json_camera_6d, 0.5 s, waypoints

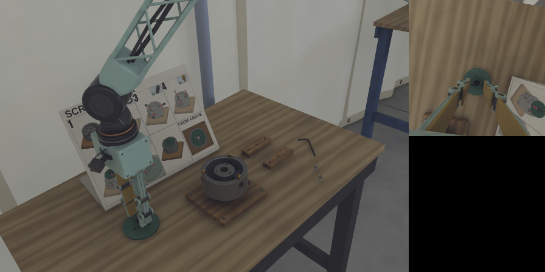R -171 195 966, 8 83 56, -69 -35 63, 44. Camera 1597, -8 -83 -56
{"arm": {"position": [-0.171, 0.195, 0.966], "rotation": [-0.714, 0.439, -0.545, -0.695, -0.351, 0.628], "gripper": 0.044}}

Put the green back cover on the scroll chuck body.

{"arm": {"position": [-0.169, 0.212, 0.977], "rotation": [-0.714, 0.439, -0.545, -0.695, -0.350, 0.628], "gripper": 0.020}}
